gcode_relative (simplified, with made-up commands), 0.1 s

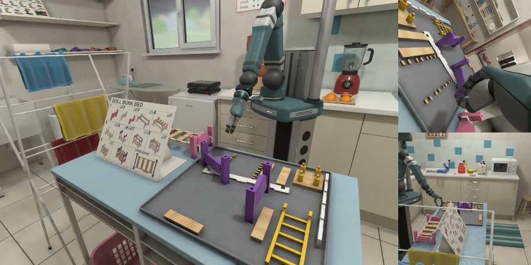R 435 208 139, 26 -14 -96, 66 74 8, 10, tips 17 37 122, 21 59 123, 4 64 124. Base. Camera 850 930 462, -32 -87 -37, -93 36 -4

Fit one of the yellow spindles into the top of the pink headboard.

G91 G1 X-12.8 Y18.8 Z-3.3 A0.8 B1.0 C1.7 S27.3
